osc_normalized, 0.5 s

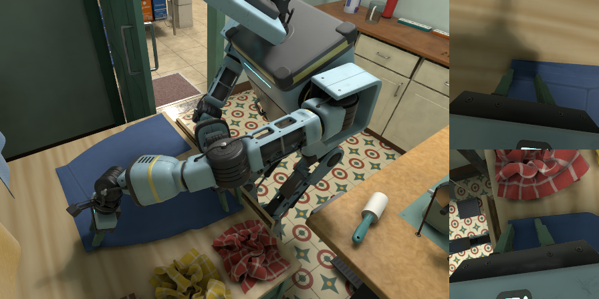R 333 205 194, -8 42 -90, 98 18 0, 44. L 752 148 196, 43 0 -90, 2 -100 1, 44. Base. Camera 634 714 974, -34 -66 -68, -91 42 4

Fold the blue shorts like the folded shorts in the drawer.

[0.002, 0.003, -0.043, 0.000, 0.000, 0.000, 0.20, 0.001, 0.000, -0.044, 0.000, 0.000, 0.000, 0.20, 0.000, 0.000, 0.000]
